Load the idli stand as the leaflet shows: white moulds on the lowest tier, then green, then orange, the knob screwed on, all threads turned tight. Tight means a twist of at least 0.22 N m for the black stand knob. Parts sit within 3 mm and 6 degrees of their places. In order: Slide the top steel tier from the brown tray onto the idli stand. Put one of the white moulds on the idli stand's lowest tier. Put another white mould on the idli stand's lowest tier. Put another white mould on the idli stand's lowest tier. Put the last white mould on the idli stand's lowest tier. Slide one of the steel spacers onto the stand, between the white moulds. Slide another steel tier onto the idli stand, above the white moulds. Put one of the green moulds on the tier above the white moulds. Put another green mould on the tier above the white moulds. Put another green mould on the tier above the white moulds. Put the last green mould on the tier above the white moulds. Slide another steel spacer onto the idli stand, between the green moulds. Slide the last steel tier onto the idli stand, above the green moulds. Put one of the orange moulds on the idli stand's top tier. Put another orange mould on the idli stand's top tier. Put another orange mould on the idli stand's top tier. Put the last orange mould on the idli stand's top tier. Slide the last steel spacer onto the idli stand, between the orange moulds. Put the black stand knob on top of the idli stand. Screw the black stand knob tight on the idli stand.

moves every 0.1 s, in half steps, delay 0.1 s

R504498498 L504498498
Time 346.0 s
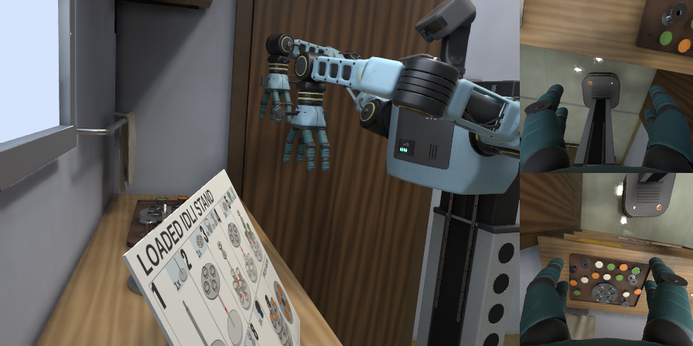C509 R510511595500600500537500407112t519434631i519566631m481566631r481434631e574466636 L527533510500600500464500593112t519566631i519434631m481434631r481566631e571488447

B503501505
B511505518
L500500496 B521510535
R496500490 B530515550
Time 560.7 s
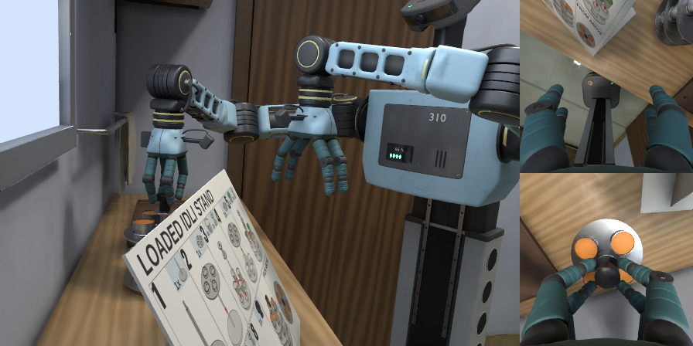C509 R454548463500600500485500401029t518478631i519523631m481523631r481477631e487514530 L522533448500600500433500574112t519566631i519434631m481434631r481566631e585488405

R504500501500496500500m500499500
R504500501500458500500
R502500501500414500500m500499500
R502498501500380500500
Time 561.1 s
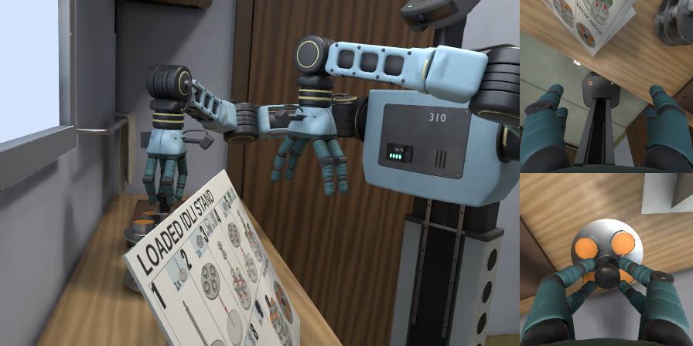C509 R454548464500600500498500400030t519477631i519523631m481524631r481477631e487513530 L522533448500600500433500574112t519566631i519434631m481434631r481566631e585488405

R503498499500366500500
R504498499499364502500
R504498499499362502500
R504498501500362500500
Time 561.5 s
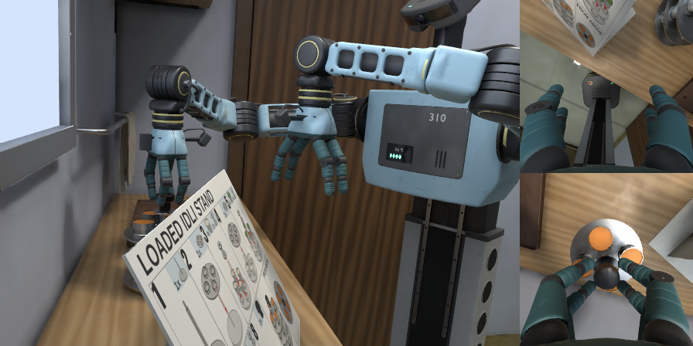C509 R454548463500600500563500422030t519477631i519523631m481523631r481477631e487512530 L522533448500600500433500574112t519566631i519434631m481434631r481566631e585488405

R504498501500362500500
R503498499500364500500
R504498499500364500500
R503498499500362500500
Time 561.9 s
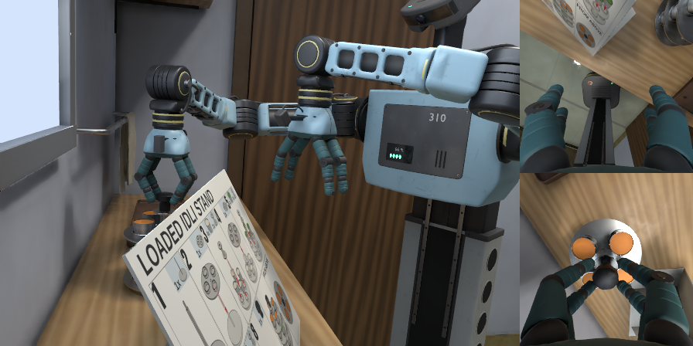C509 R454548463500600500600500494030t519477631i519523631m481523631r481477631e487511531 L522533448500600500433500574112t519566631i519434631m481434631r481566631e585488405

R504498501499362502500
R502498501499362502500
R504496501499364502500
R504496501500364500500
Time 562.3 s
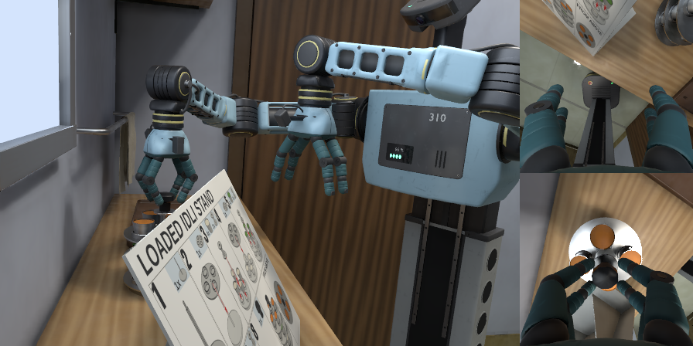C509 R454548463500600500563500578030t519477631i519523631m481523631r481477631e487510531 L522533448500600500433500574112t519566631i519434631m481434631r481566631e585488405

R504498499500364500500
R502500501500362500500
R502498501500362500500
R502498501500362500500
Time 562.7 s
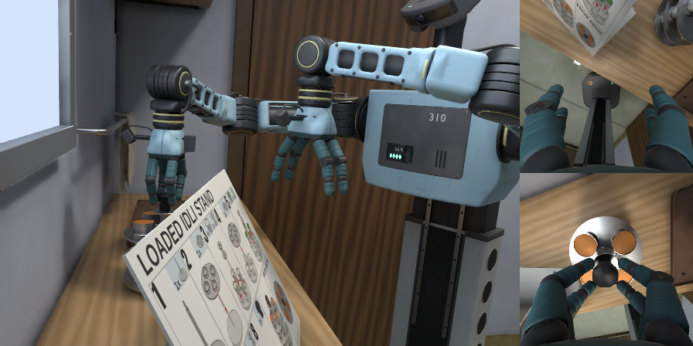C509 R454548463500600500495500600030t519477631i519523631m481523631r481477631e487509531 L522533448500600500433500574112t519566631i519434631m481434631r481566631e585488405

R504498499500364500500
R504498499498364499500
R504498499498362499500
R502498501500362500500
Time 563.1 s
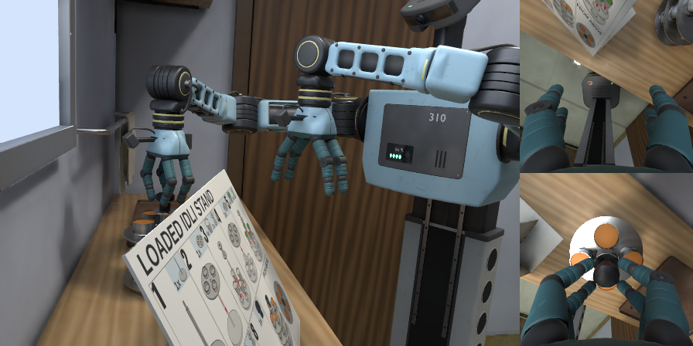C509 R454548463500600500417500555030t519477631i519523631m481523631r481477631e487508532 L522533448500600500433500574112t519566631i519434631m481434631r481566631e585488405

R502498501500362500500
R502498501500364500500
R504498499500364500500
R504498499500364500500
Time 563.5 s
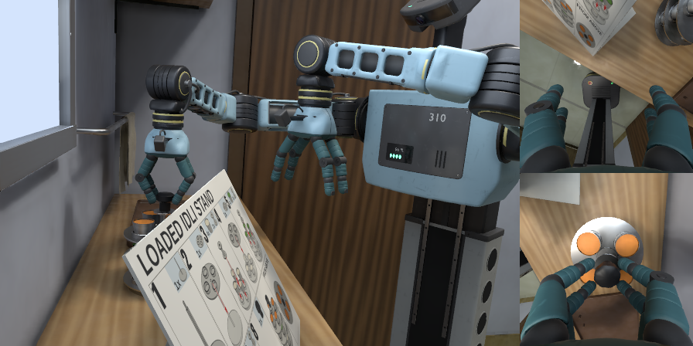C509 R454548463500600500401500485030t519477631i519523631m481523631r481477631e487508531 L522533448500600500433500574112t519566631i519434631m481434631r481566631e585488405

R504498499500368500500
R502498501500404500500
R502498501500448500500
hold
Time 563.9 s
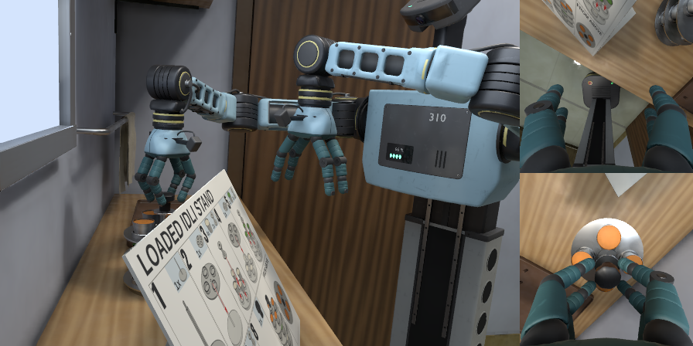C509 R454548463500600500439500420030t519477631i519523631m481523631r481477631e487507532 L522533448500600500433500574112t519566631i519434631m481434631r481566631e585488405

hold
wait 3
R504500499
R504502499
hold
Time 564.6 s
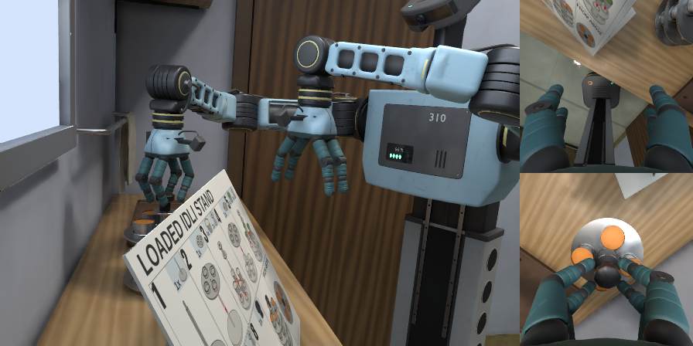C509 R454548463500600500446500416030t519477631i519523631m481523631r481477631e487507532 L522533448500600500433500574112t519566631i519434631m481434631r481566631e585488405

hold
hold
Rt500503500i500496500m500497500r500503500
Rt500506500i500495500m500495500r500505500
Rt500504499i500493498m500493498r500507498
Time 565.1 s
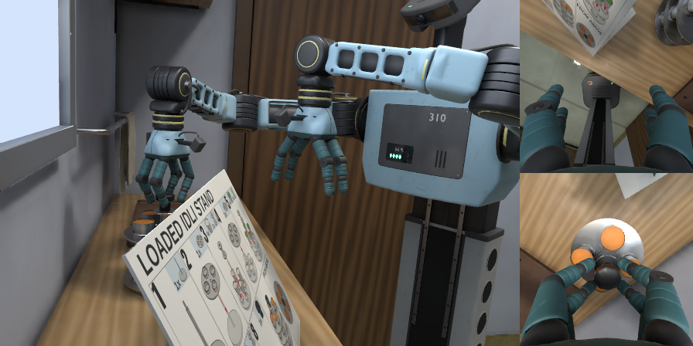C509 R454549463500600500446500416025t519480631i519521631m481521631r481479631e487507532 L522533448500600500433500574112t519566631i519434631m481434631r481566631e585488405

Rt500504500i500495500m500495500r500504500
Rt500504500i500496500m500499500r500504500
Rt500503501i500502501m500501501r500502501
Rt500503500i500502500r500503500
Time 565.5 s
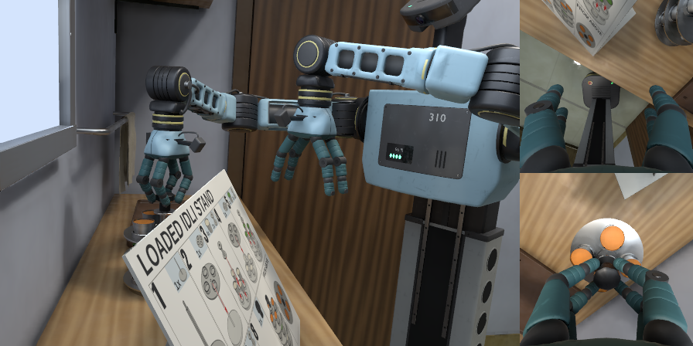C509 R454548463500600500445500416017t519485631i519518631m481519631r481483631e487507532 L522533448500600500433500574112t519566631i519434631m481434631r481566631e585488405

Rt500501500i500496499m500496499
Rt500505498i500488496m500489496r500508497
Rt500506497i500486495m500487495r500510496
R503498499500504500500t500507497i500486495m500487495r500512495
R504498501500538500500i500488496
